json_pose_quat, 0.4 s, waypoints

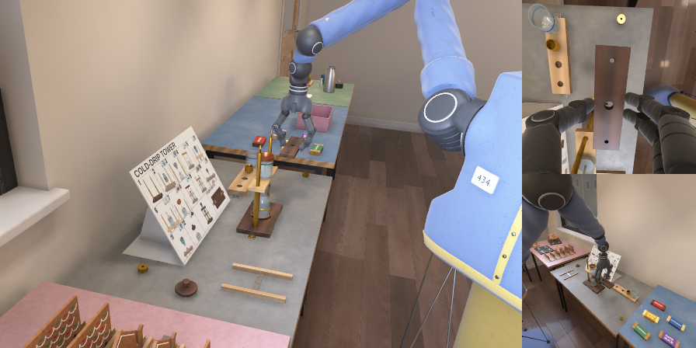R 221 -740 221, 0 -1 -100, -73 69 0, 47, tips 0 -35 176, 15 35 178, -15 35 178. Base. Camera 1035 493 744, -45 -80 -40, -88 47 6
{"arm": {"position": [0.221, -0.740, 0.221], "rotation": [0.002, 0.396, -0.918, 0.003], "gripper": 0.047, "thumb": [0.000, -0.035, 0.176], "index": [0.015, 0.035, 0.178], "middle": [-0.015, 0.035, 0.178]}, "base": [0.000, 0.000, 0.000]}

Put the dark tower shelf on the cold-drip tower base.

{"arm": {"position": [0.294, -0.632, 0.316], "rotation": [0.001, 0.401, -0.916, -0.001], "gripper": 0.033, "thumb": [0.000, -0.027, 0.175], "index": [0.015, 0.028, 0.176], "middle": [-0.015, 0.028, 0.177]}}
